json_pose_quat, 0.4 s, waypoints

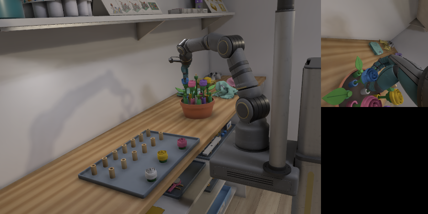R 494 -295 216, 1 1 -100, 37 -93 0, 36, tips 12 15 104, 20 64 105, 5 63 105. Base. Camera -167 1029 524, 51 -81 -30, -85 -51 -8
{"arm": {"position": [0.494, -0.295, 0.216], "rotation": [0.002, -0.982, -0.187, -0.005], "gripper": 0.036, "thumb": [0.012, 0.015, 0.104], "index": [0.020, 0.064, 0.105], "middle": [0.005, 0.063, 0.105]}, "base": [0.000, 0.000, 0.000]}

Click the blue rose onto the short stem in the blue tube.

{"arm": {"position": [0.494, -0.295, 0.210], "gripper": 0.022, "thumb": [0.012, 0.023, 0.103], "index": [0.019, 0.060, 0.104], "middle": [0.005, 0.059, 0.104]}}
